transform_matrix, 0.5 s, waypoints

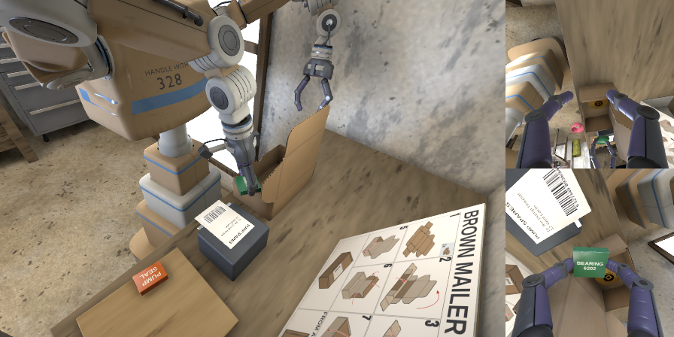R 419 -151 959, 11 13 -99, -77 64 0, 46, tips 0 -31 146, 0 32 146. L 432 200 1015, 9 -26 -96, 97 -18 14, 52, tips 0 35 146, 0 -34 147. Base. Camera 622 -509 1357, -36 67 -65, 85 52 7
right matrix: -0.629 -0.770 0.107 0.419 -0.758 0.638 0.134 -0.151 -0.172 0.003 -0.985 0.959; gripper: 0.046; thumb: 0.000 -0.031 0.146; index: 0.000 0.032 0.146
left matrix: 0.207 0.974 0.087 0.432 0.950 -0.179 -0.257 0.200 -0.235 0.136 -0.962 1.015; gripper: 0.052; thumb: 0.000 0.035 0.146; index: 0.000 -0.034 0.147
base: 0.000 0.000 0.000

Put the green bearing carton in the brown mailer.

right matrix: -0.262 -0.964 0.042 0.430 -0.949 0.266 0.172 -0.096 -0.177 0.005 -0.984 0.957; gripper: 0.031; thumb: 0.000 -0.013 0.141; index: 0.000 0.006 0.138
left matrix: 0.207 0.974 0.087 0.432 0.949 -0.179 -0.258 0.200 -0.236 0.136 -0.962 1.015
